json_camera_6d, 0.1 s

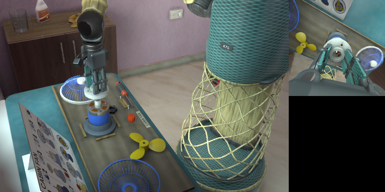R -173 -41 1147, -2 80 60, -58 -49 65, 41. Camera 864, 2 -81 -59
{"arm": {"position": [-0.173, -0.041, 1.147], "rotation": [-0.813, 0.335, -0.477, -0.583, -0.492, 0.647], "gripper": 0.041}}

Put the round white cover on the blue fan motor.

{"arm": {"position": [-0.173, -0.022, 1.161], "rotation": [-0.813, 0.334, -0.478, -0.583, -0.495, 0.645], "gripper": 0.031}}
